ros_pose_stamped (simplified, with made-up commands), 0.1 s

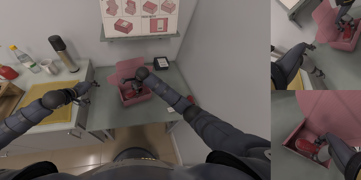R 531 -29 92, -25 -7 -97, 93 28 -26, 30, tips 15 23 124, 24 68 126, 6 68 126, -10 43 56, -22 42 51. L 470 227 173, 22 -9 -97, -92 32 -24, 96, tips 15 13 123, 24 -106 124, 6 -106 125, -10 -40 66, -22 -39 60. Base. Head -3 54. Camera 123 -4 672, 59 -3 -81, -5 -100 0
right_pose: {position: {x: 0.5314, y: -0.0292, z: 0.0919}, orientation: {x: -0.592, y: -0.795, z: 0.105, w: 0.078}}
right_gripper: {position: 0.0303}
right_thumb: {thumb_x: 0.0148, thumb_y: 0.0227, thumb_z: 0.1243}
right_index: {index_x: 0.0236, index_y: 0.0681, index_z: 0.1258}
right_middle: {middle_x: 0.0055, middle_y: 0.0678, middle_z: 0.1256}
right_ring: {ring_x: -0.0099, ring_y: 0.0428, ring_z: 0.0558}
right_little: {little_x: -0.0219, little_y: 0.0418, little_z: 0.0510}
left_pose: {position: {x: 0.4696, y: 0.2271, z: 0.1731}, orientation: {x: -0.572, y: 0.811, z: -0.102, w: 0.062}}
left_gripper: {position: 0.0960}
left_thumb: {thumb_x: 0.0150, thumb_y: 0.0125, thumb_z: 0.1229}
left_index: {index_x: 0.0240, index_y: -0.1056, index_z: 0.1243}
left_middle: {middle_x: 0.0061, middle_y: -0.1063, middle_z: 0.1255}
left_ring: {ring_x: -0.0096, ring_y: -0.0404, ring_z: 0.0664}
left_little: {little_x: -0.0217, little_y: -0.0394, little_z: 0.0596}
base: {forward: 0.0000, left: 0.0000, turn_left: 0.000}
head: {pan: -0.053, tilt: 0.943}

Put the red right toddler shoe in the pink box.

right_pose: {position: {x: 0.5305, y: -0.0291, z: 0.0628}, orientation: {x: -0.592, y: -0.795, z: 0.105, w: 0.079}}
right_gripper: {position: 0.0152}
right_thumb: {thumb_x: 0.0158, thumb_y: 0.0407, thumb_z: 0.1193}
right_index: {index_x: 0.0225, index_y: 0.0581, index_z: 0.1228}
right_middle: {middle_x: 0.0055, middle_y: 0.0588, middle_z: 0.1216}
right_ring: {ring_x: -0.0100, ring_y: 0.0430, ring_z: 0.0554}
right_little: {little_x: -0.0215, little_y: 0.0418, little_z: 0.0510}
left_pose: {position: {x: 0.4697, y: 0.2271, z: 0.1731}, orientation: {x: -0.572, y: 0.811, z: -0.102, w: 0.063}}
left_thumb: {thumb_x: 0.0151, thumb_y: 0.0127, thumb_z: 0.1235}
left_index: {index_x: 0.0240, index_y: -0.1058, index_z: 0.1246}
left_middle: {middle_x: 0.0060, middle_y: -0.1059, middle_z: 0.1254}
left_little: {little_x: -0.0213, little_y: -0.0393, little_z: 0.0590}
head: {pan: -0.054, tilt: 0.943}
